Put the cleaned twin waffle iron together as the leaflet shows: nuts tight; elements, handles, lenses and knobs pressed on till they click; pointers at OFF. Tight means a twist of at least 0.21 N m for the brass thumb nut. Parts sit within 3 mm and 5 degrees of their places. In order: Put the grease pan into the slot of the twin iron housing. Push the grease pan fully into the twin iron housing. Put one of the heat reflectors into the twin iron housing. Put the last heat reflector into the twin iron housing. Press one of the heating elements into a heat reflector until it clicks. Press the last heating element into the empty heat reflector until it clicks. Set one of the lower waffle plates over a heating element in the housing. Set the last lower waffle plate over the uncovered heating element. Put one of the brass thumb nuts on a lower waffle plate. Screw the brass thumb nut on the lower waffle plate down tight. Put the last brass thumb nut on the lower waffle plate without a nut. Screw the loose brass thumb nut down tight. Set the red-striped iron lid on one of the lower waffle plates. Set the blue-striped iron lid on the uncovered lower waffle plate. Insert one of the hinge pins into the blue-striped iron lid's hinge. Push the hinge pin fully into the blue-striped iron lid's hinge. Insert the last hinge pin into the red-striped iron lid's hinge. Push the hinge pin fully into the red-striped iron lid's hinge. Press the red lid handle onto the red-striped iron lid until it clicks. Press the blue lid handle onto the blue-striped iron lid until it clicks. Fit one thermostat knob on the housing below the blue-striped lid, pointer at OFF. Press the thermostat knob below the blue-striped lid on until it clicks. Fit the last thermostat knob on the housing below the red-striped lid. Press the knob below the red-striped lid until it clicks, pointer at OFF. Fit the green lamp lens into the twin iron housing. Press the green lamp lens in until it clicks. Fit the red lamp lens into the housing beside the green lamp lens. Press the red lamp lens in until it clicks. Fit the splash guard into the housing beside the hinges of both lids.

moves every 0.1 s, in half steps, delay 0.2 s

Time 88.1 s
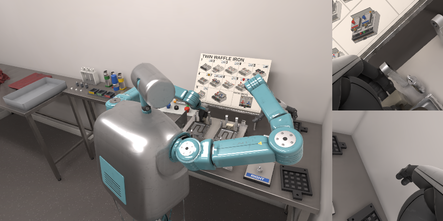C533 R603659456500600500600500502096t515467610i521626611m504627612e578628384 L535697531502600500451501413015t515469624i524439625m506439624e465649556

R547602451500520500500i500496503 L497436503500502500500t500501500i500497500m500497500
R548604453500520500500t500501501e494534468 L481440518501510502500t500506500i500494500m500494500
R546604454500520500500t500502501e493530477 L461450537499520503500t500505500m500495500
R546602454501520497500t500502501i500502499e495530483 L438466561498534501500i500496500m501496501
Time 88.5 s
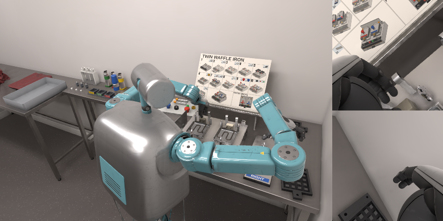C533 R613680446499600500599501487096t515471613i521620614m504621616e577637376 L535686532502600500450502414020t515471624i524436625m506436624e463643558

R546600454501520497500t500502501i500498501m500498501 L419478577500544500500
R540590460500518500500i500500501m500499500 L409494586501548502500t500500501e339508538
R533574465500516500500 L409498586499550503500e337508517
R523548476499510498500m500501500 L409504586499550503500e345512499
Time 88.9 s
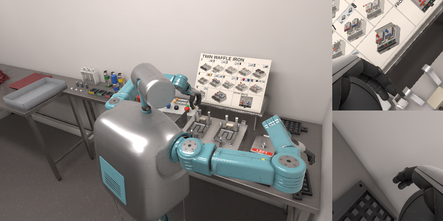C533 R623702436500600500596500473096t515474615i521620615m504620617e577644374 L520679546502600500429501430028t515475624i524432625m506432625e435642567

R512526487m500501500 L409508586501550502500
R505512496500502500500 L409512586501550502500
Rt500499500 L411512585501548502500
R500500500 L421512577502544499500
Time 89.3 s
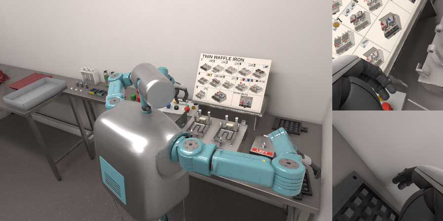C533 R627711432500600500594500467096t515474615i521620616m504620617e577645374 L501680564500600499408500461029t515475625i524432625m507431625e404645565

L436510562502538499500
L458508540501526502500
L477506522501514502500
L489502511
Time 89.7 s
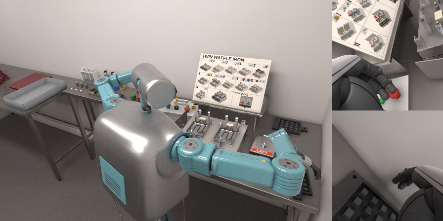C533 R627712432500600500594500466096t515474615i521620616m504620617e577645374 L485683579501600499401501490029t515475625i524432625m507431625e393646561

hold
hold
hold
R501516502
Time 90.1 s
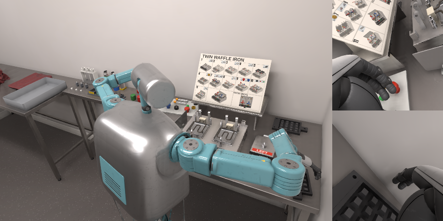C533 R627712432500600500594500466096t515474615i521620616m504620617e577645374 L483683582500600500400500493029t515475625i524432625m507431625e392646560

R501532502
R502540499499500498500
R500536500
R500534500
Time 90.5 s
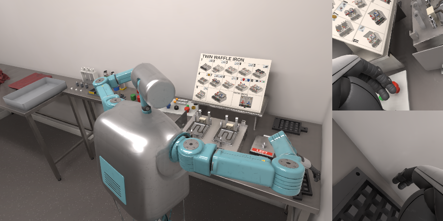C533 R627717432500600500594500466096t515474615i521620616m504620617e577647375 L483683581500600500400500493028t515475625i524432625m507431625e392646560

R500528500
R500516500
hold
hold
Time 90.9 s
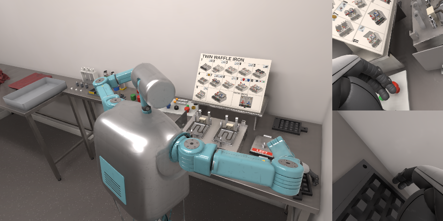C533 R627723432500600500594499466096t515474615i521620616m504620617e578649377 L483683581500600500400500493028t515475625i524432625m507431625e392646560

Rt500503501i500495503m500497502
Rt500509505i500493504m500491506
Rt500511506i500493504m500489506
Ri500494503m500494503
Rt500500501i500495503m500496502
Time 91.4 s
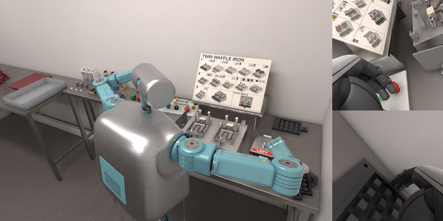C533 R627723432500600500594499466096t515479618i521614619m504613622e578649377 L483683581500600500400500493028t515475625i524432625m507431625e392646560

Rt500500499i500498501m500498500
Rt500509502i500492502m500494501
Rt501520505i500487503m500492501
Rt501522506i499486504m500491502
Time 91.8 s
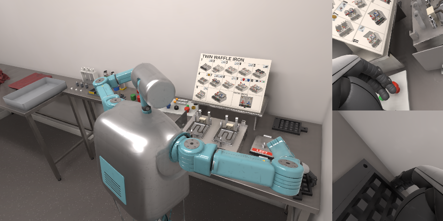C533 R627723432501600500594499466096t515480618i521611620m504611622e578649377 L483683581500600500400500493028t515475625i524432625m507431625e392646560

Rt500522506i499484505m500489503
Rt500523506
hold
Rm500489502
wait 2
R500486500
R498466501
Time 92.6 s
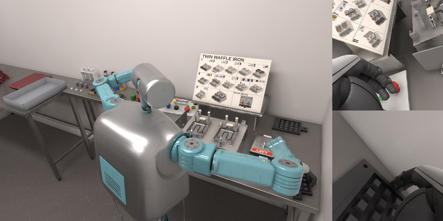C533 R627722432500600500594499466096t515481620i521611621m504611623e578649376 L483683581500600500400500493028t515475625i524432625m507431625e392646560

R491444510502502499500
R478426520
R459422533500502500500e503474507
R447424545e508472520
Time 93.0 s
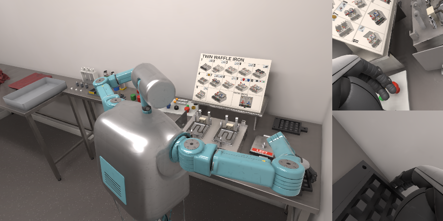C533 R625712434500600500594500466096t516481620i521611621m504611623e577646375 L483683581500600500400500493028t515475625i524432625m507431625e392646560

R436432556500502500500e512476536
R429440560500504500500e515476548
R426448562500504500500
R422454563500504500500
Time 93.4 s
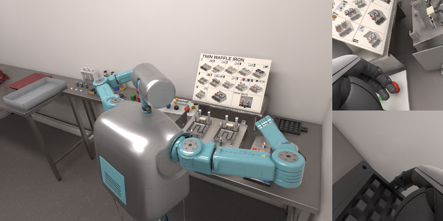C533 R612698445501600500593499464096t516481620i521611621m504611623e579641382 L483683581500600500400500493028t515475625i524432625m507431625e392646560

R421460566500504500500e512476575
R421464568501504502500e506458586
R420466569499504503500e499438591
R419468567498504501500e486426594
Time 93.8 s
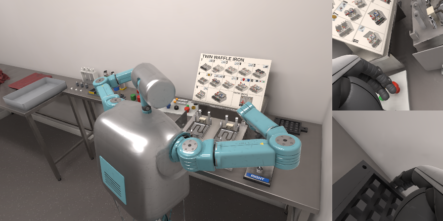C533 R595690459501600501592499461096t516481620i521611621m504611623e582635397 L483683581500600500400500493028t515475625i524432625m507431625e392646560

R419472567500504500500e476428596
R419474567501504502500e463426596
R419476567501504502500t499523505i500484505e452426595
R419478567500504500500e443436594
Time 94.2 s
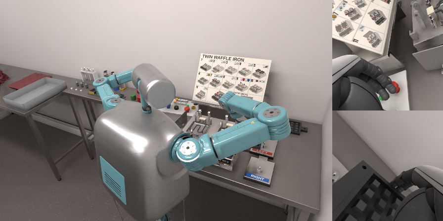C533 R578684474500600500591499458096t516481620i521611621m504611623e577619418 L484683581500600500400500493028t515475625i524432625m507431625e392646560

R418480569500504500500e441454590
R418482569501504502500e435464586
R418486569501504502500e429470582
R417488567e433490580
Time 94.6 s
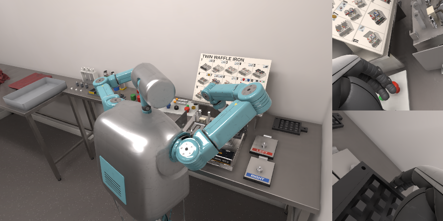C533 R560680489500600500589500455096t515481620i521611621m504611623e564608438 L483683581500600500400500493028t515475625i524432625m507431625e392646560

R416490570502502499500e435502575
R417496567502504499500e443524574
R419502567500504500500t498522505i500485504m501489502e454552574
R424506563501504502500e462566567
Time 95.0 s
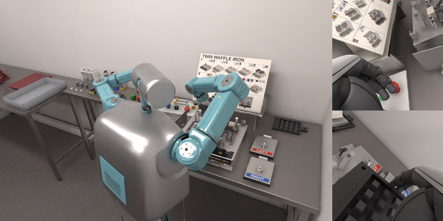C533 R542679504501600500588499453096t515481620i521611621m504611623e550609455 L483683581500600500400500493028t515475625i524432625m507431625e392646560

R439514552e466568556
R453518538502502499500e467550541
R472518522
R487514511t501523505i499485504
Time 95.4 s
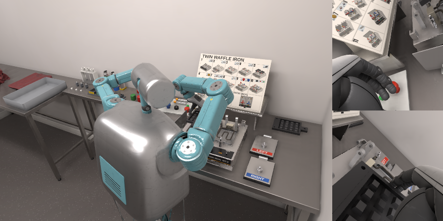C533 R528682515500600500587499450096t514481620i522611621m505611623e542622468 L483683581500600500400500493028t515475625i524432625m507431625e392646560

R497508503
hold
hold
hold
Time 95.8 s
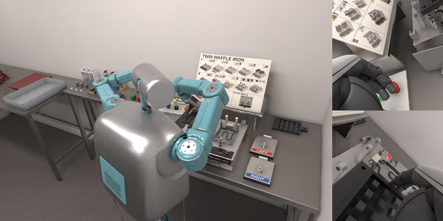C533 R526684517501600500587499450096t515481620i522611621m505611623e541624469 L483683581500600500400500493028t515475625i524432625m507431625e392646560

hold
hold
hold
R499496498
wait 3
R499500498504500499500
